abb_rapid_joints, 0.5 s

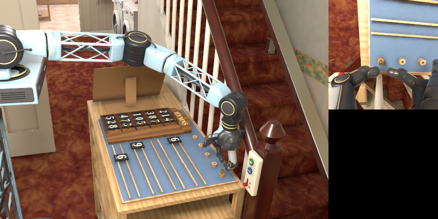R joints -11 93 -74 61 -93 -77 33, 876 -240 70, -1 5 -100, -13 99 5, 17, tips 0 -21 158, 30 125 157, 0 19 160, -30 120 161. Torso joints 749. Camera 387 -1372 936, 18 87 -46, 98 -19 3
MoveAbsJ [-11.2,93.4,-73.9,60.9,-93.2,-76.8,32.7], vmax, fine, tool0;
g_MoveTo 16.7;
Set_thumb [0.0,-21.2,157.9];
Set_index [30.3,124.5,156.9];
Set_middle [0.0,18.8,160.2];
Set_ring [-30.3,120.1,161.0];
Set_torso [749.5];

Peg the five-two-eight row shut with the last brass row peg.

MoveAbsJ [-11.0,94.2,-73.4,60.9,-92.5,-75.7,32.2], vmax, fine, tool0;
g_MoveTo 16.9;
Set_thumb [0.0,-21.3,158.1];
Set_index [30.3,124.3,157.5];
Set_middle [0.0,19.0,160.6];
Set_ring [-30.3,122.8,158.3];
